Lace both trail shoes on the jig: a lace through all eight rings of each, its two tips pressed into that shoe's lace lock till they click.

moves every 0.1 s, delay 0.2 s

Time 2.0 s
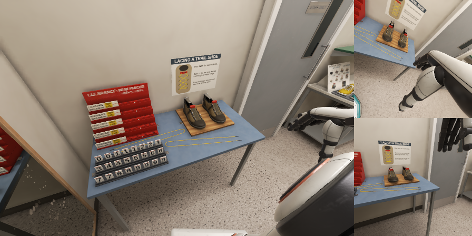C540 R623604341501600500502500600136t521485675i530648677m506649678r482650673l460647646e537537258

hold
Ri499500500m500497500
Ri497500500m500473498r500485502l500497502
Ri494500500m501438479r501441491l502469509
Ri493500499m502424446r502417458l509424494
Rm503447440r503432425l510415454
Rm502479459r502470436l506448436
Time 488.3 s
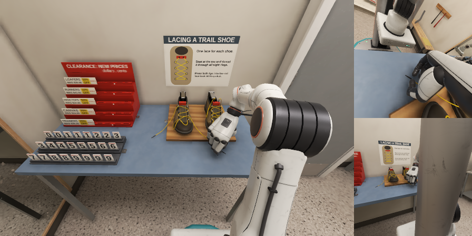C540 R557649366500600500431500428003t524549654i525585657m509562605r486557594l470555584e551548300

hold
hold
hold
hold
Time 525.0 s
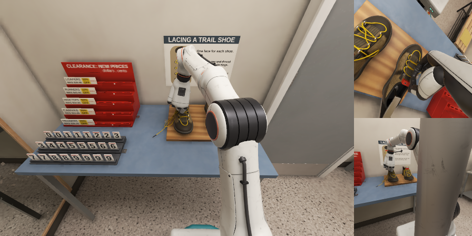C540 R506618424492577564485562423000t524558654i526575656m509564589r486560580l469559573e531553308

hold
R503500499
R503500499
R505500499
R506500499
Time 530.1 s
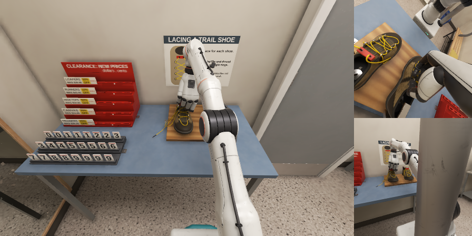C540 R517620425489592538499538408003t524548655i525585657m509561605r486557594l470556585e532578333

hold
hold
hold
R501500498t500501500i500497500
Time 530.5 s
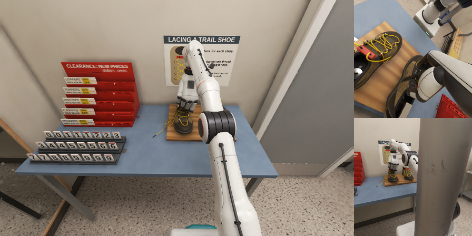C540 R517620425490592538499539408003t524548655i525585657m509561605r486557594l470556585e532578333

Rt500504500i500495500
R501499498i500495500
Rt500504500i501494500
Rt500504500i501494500
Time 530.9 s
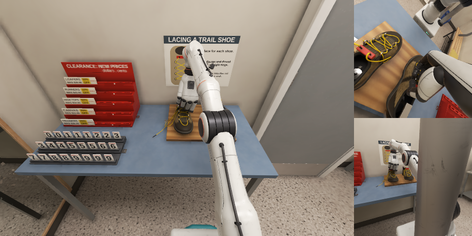C540 R517620425490592538499539408000t524551655i525582657m509561605r486557594l470556585e532577333

Ri501494500
Rt500504499
Rt500504499
Rt500500499i500499499
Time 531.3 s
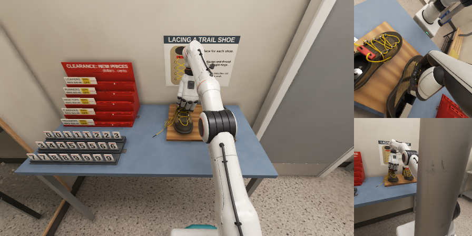C540 R518620425490592539499539408000t524555655i527575657m509561605r486557594l470556585e532577333

Rt501502499i501496498m500501499r500501499l500500499
Rt501503498i501495497m500500497r500501497l500500497
Rm500500496r500500496l500500496
Rt500503499m500500496r500500496
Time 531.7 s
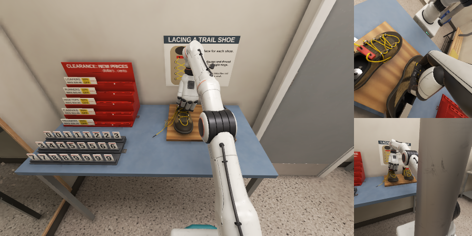C540 R518620425490592539499539408000t525557654i527574657m509562604r486557593l470556584e532577333

R502500499m500500496r499501496l500501497
R507500499
R513500499m500500498
R515500499
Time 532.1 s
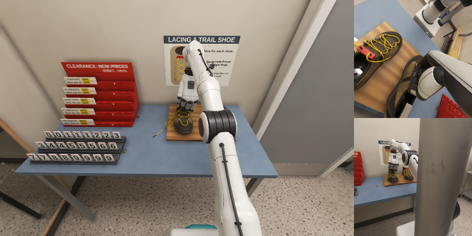C540 R518620425490592539499539408000t524557654i527573656m509562599r486558588l469556580e532577332

R514501499
R509500498
hold
hold
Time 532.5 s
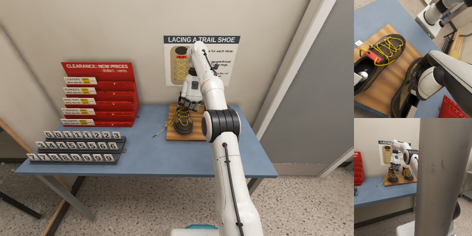C540 R524621425490592539499539408000t524557654i527573656m509562598r486558587l469557579e535575332

hold
hold
hold
hold
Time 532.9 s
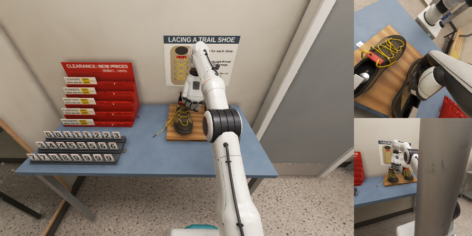C540 R524621425490592538499539408000t524557654i527573656m509562598r486558587l469557579e535575331

Rt501502499i500498499
Rt500501500i500499500
Rt500499500i500501500
Rt500498500i500502500
Rt500497500i500503500
Rt500496500i499506500m500500501r500500501l500500501
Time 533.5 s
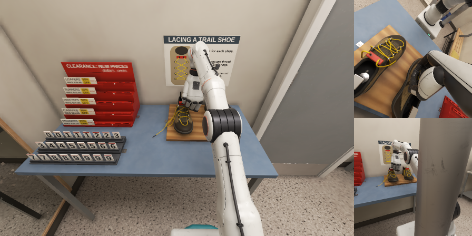C540 R524621425490592538499539408000t524556654i527574656m509562598r486558587l469557579e535575331

Rt500492500i498510500m500500503r500500503l500500502
Rt500494500r500499504l501499504
Rt500497500m500500503r500500503l501499504
Rm499500503r500500503l501500502
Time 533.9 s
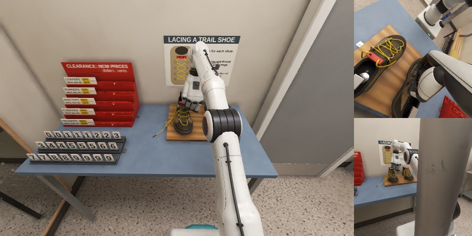C540 R524621425490592538499539408002t524549654i525584656m509562600r486558590l469556582e535575331

R499498498m499500503r500500502l501500501
R493493493m500500503
R486487487l500499501
R483486486503500500500r500500501
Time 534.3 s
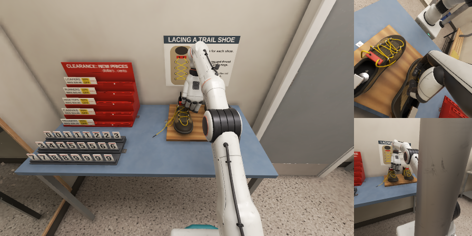C540 R522620424490592538499539408003t524549654i525585657m509561604r486557593l470556584e534574330

R484489488506500500500
R486493491510501501500
R488497495513502502500
R488498496514502503500
